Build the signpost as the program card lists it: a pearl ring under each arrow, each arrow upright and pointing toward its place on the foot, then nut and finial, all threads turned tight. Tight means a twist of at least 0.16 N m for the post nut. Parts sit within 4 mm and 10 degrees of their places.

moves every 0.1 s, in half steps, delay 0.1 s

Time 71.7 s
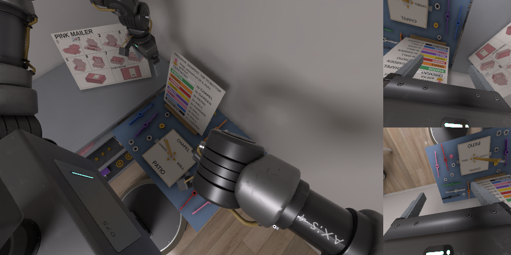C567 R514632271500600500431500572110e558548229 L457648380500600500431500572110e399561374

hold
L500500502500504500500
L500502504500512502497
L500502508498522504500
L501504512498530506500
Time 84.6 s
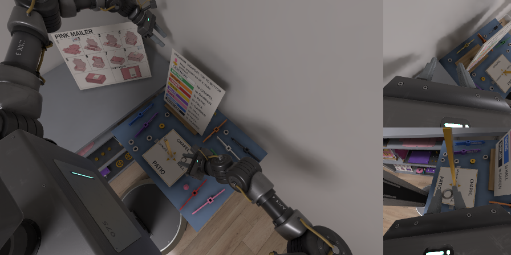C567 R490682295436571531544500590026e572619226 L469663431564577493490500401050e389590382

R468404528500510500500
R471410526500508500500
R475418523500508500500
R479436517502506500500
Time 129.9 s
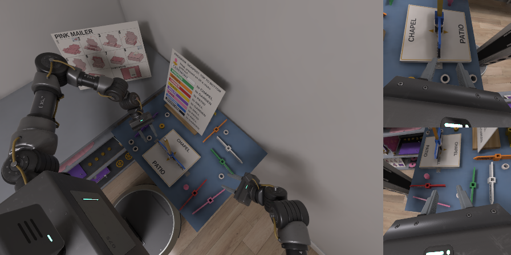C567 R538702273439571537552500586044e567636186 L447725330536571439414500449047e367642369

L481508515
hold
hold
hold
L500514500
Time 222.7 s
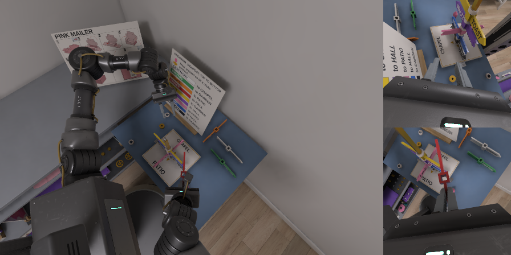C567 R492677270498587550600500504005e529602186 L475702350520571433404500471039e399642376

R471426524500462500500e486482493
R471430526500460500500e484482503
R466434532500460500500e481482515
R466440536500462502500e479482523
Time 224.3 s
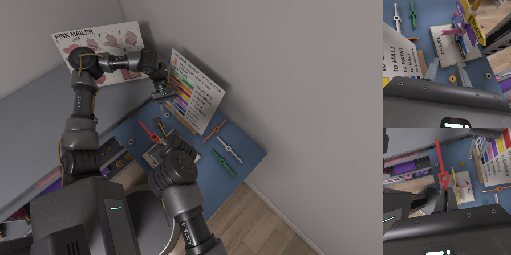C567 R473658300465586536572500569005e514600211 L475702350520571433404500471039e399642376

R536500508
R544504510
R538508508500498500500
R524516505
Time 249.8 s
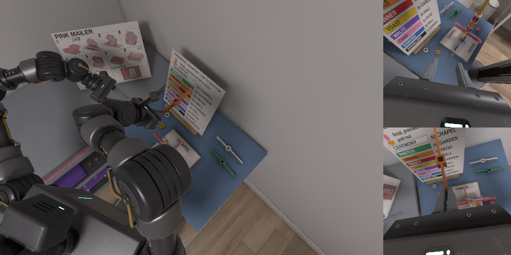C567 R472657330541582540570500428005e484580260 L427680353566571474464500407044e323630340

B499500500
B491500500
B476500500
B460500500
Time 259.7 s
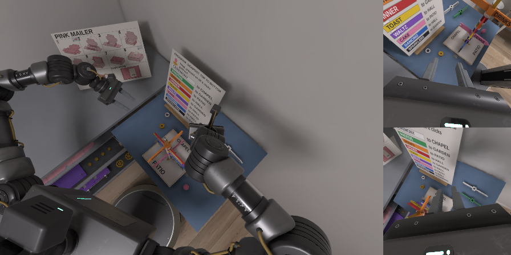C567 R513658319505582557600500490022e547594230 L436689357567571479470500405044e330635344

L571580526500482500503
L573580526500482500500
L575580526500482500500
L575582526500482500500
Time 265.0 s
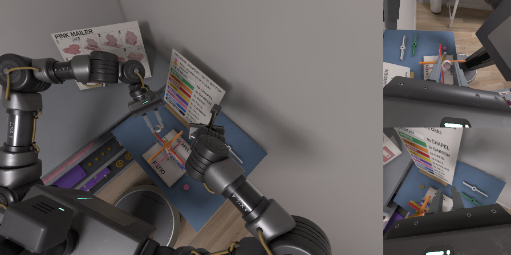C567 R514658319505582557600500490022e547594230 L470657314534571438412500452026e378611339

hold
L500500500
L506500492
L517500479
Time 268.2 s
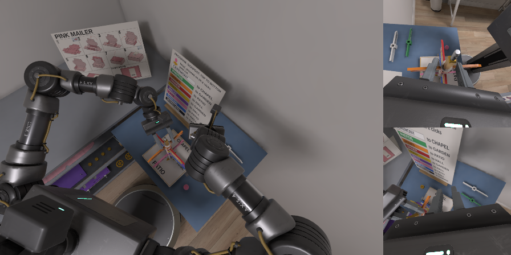C567 R513658319505582557600500490022e547594230 L477681306534571438413500451043e385624344

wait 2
R502508500500508500500 L493486510
R506516498500516500500 L487474521
R510526497498526500500 L478468531
R514530497496532502500 L474472535
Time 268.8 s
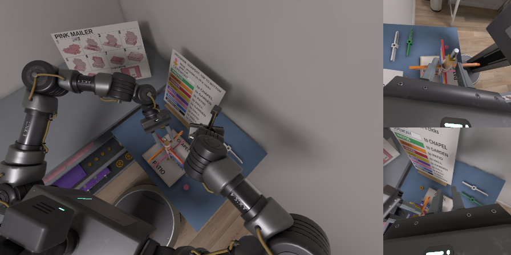C567 R514661319509582557599501483022e545593232 L475678309534571438413499451043e382622343

R514538497496536502500 L466480540
R516540497498538502500 L456490546
R516540495498540502500 L439498553
R516538495496540502503e468492544 L427506558
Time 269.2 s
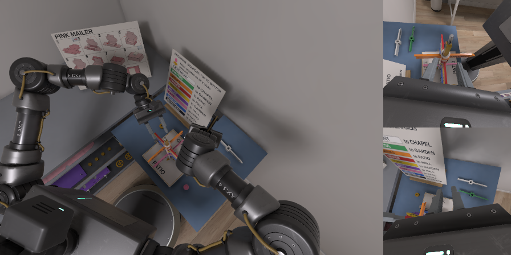C567 R518668318522583551591502458022e540593240 L467674317534571438413500451043e374620344

R514540495496540502500 L419510562
R514540495498540500500 L419512564
R516540495498540500500 L419512564
R516540495498540502500 L421510562
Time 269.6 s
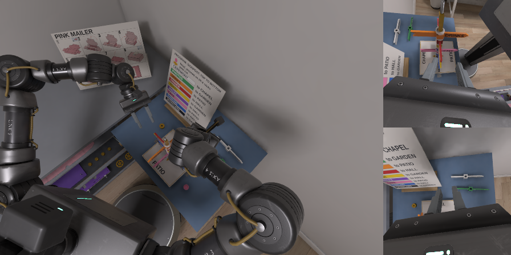C567 R521677317535584541575501434025e534593250 L450676330535570438413500451043e361618344

R514540493498540504500 L419510562500502500500
R514540493498540502500 L421512562
R514540493498538502500 L427510558
R512540493498538502500e470510538 L435510551
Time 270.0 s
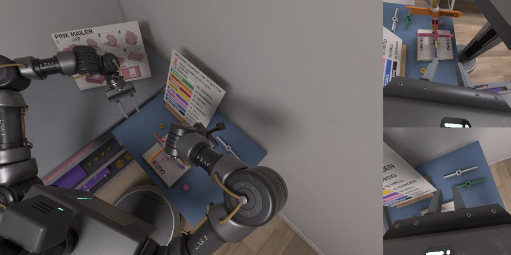C567 R524685316543586528553501415025e530597259 L434678343534570438412500452043e353616343

R512540493498540504500e470510534 L450506537
R512538493498540504500 L465504526
R512538493498540504500 L481502515
R514540493498538502500
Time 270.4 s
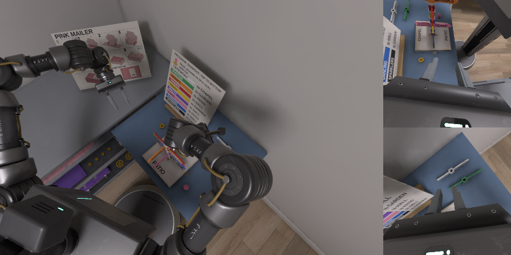C567 R526693314547587514528501404025e526600266 L424680350535570438412500452043e351615342

R512542493500540502500e480520533
R510540493500540502500e478516529 L500500498
R510538493500540502500e487522527
R510538493500540504503
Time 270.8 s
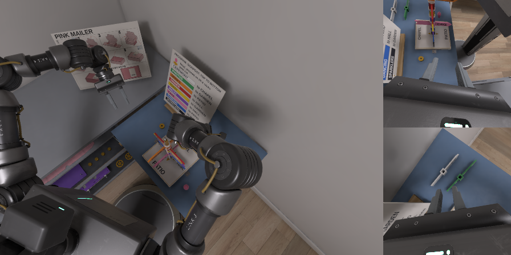C567 R529701313548588500500500400025e522605272 L424680350534570438412500452043e351615342

R512540495500538504500
R510540495500538504500
R508540492500540502500
R508540492502540502500
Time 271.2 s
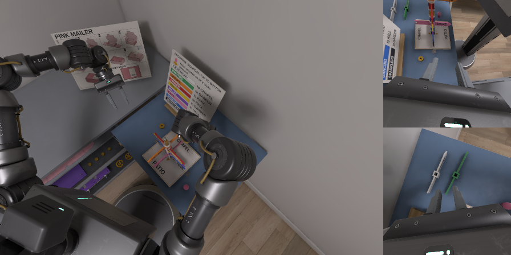C567 R531710312543589487472500404028e524613277 L424680350534570438412500452043e351615342

R508540494502540502500
R510540495502538504500
R510540495502538502500
R508538494502538502500
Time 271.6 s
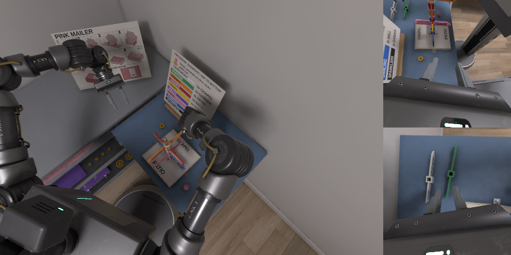C567 R533718311537590477446500416028e527622280 L424680350534570438412500452043e351615342

R506536496502538502500
R506532496502534502500e508530508
R506526496500526502500
R504518498500518502500
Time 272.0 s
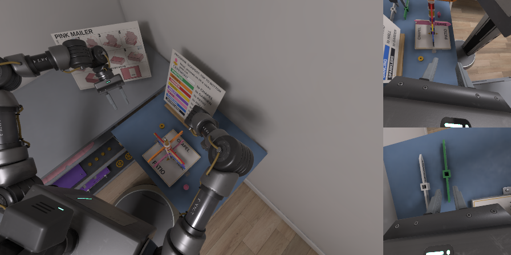C567 R535725310528591469426500432028e528628282 L424680350534570438412500452043e351615342

hold
R500502500
hold
hold
R500516498
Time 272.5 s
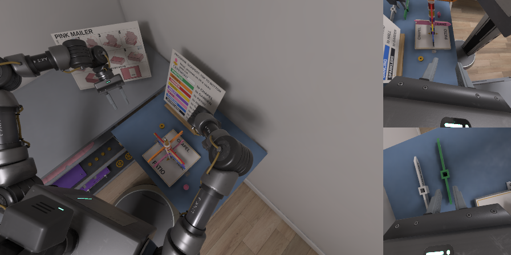C567 R535727310526591467423499436028e529630282 L424680350534570438412500452043e351615342

R500530496500502500500
R500540496
R502538498
R500536500
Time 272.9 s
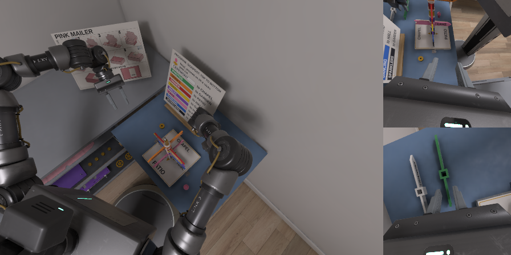C567 R535733309526591467422499437028e530635284 L424680350534570438412500452043e351615342

R500530500
R500518500
hold
hold
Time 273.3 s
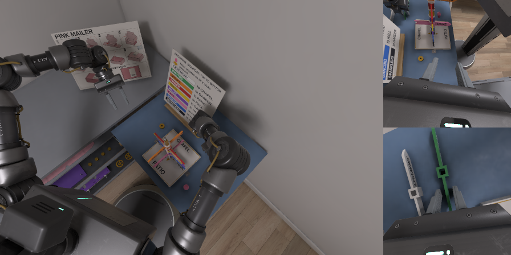C567 R535738309526591467422499437028e530638284 L424680350534570438412500452043e351615342

R500498500500500500472
hold
hold
hold
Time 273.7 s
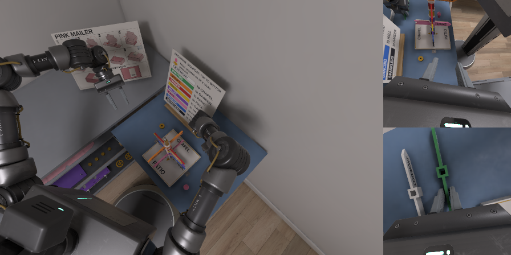C567 R535738309526591467422499437006e530638284 L424680350534570438412500452043e351615342

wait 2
R500498498
R500482498
R500462500500498500500
R496448500500494500500
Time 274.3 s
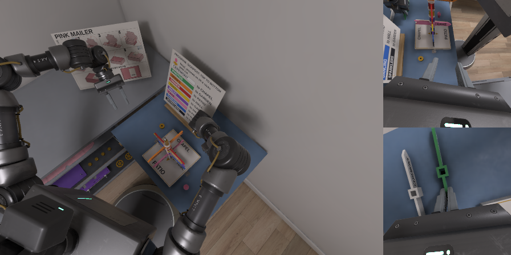C567 R535736309526591467422499437005e530635284 L424680350534570438412500452043e351615342

R494444498500490498500e493450488
R490442497500482498500
R486438497500472500500
R480436497500464500500
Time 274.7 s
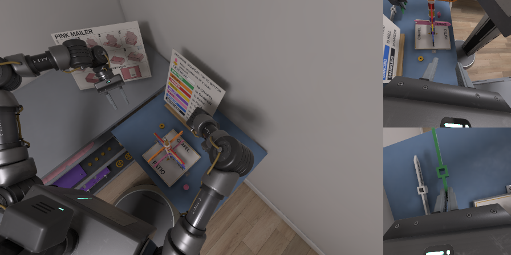C567 R534724309530591470429500430005e529625281 L424680350534570438412500452043e351614342

R478436495500462500500
R478436495500460500500
R478438495500460500500
R478440497500460500500
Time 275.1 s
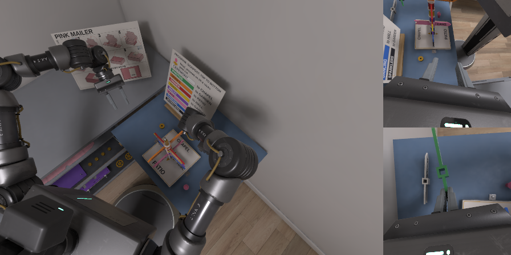C567 R529711308536591480451500413005e527613275 L424680350534570438412500452043e351614342

R478442497500460500500e484444471
R478444497500460500500
R476446497500460500500
R476448497500460500500
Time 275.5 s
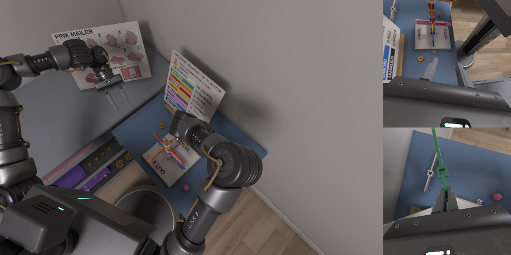C567 R525700307541591492478501402005e524602269 L424680350534570438412500452043e351614342

R476450497500460500500
R476454497500460500500
R476454497500460500500
R476456499500460500500
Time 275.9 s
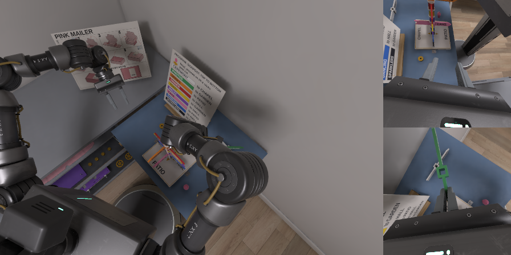C567 R520690307541591504507501400005e524594262 L424680350534570438412500452043e351614342

R476458499500460500500e494466462
R474460497500460500500
R474460497500460500500
R474462497500460500500
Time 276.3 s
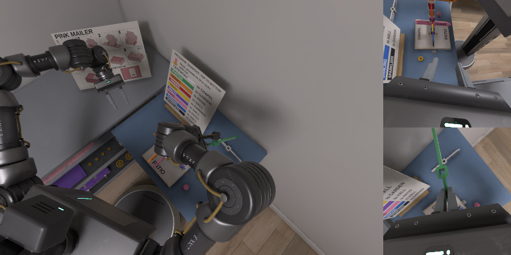C567 R515681306539591515535501406005e523588254 L424680350534570438412500452043e351615342

R474464497500462500500
R472466497500460500500
R472466497500460500500
R472468497500460500500
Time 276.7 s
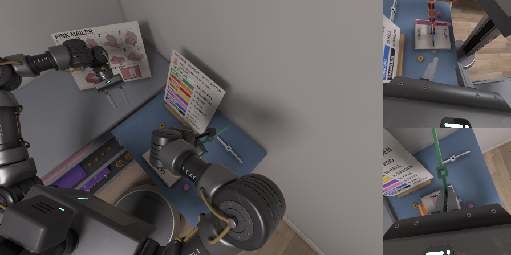C567 R509674305533591526560501420005e525585246 L424680350534570438412500452043e351615342

R474470497500460500500e510486462
R474472497500460500500
R474472495500460500500
R472474495500460500500
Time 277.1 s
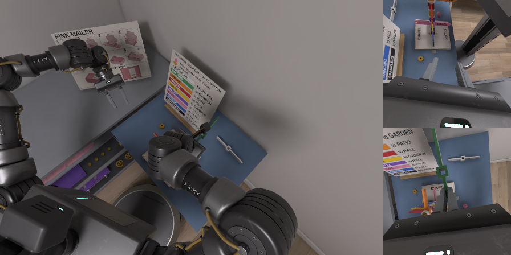C567 R504667305525591534580501441005e528582239 L424680350534570438412500452043e351614342

R472476495500460500500
R470478494500460500500
R470478494500460500500
R472480495502460500500
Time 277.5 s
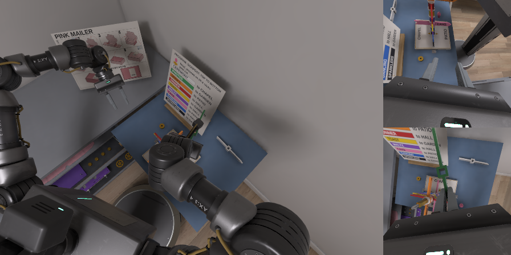C567 R498663303514591540594500466005e532583234 L424680350534570438412500452043e351614342

R472482495502460502500e515506477
R472484495500460500500
R470484494500460500500
R470488494500460500500
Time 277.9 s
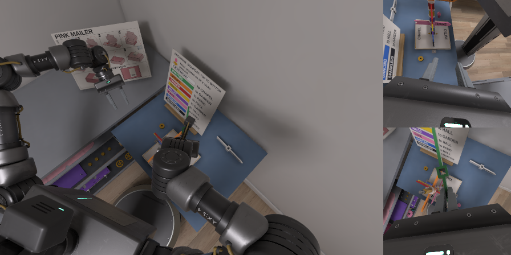C567 R492659302502590543600500494005e535584230 L424680350534570438412500452043e351615342

R470490492500460500500
R470492492500460502500
R472492493500460502500
R472496493500460500500
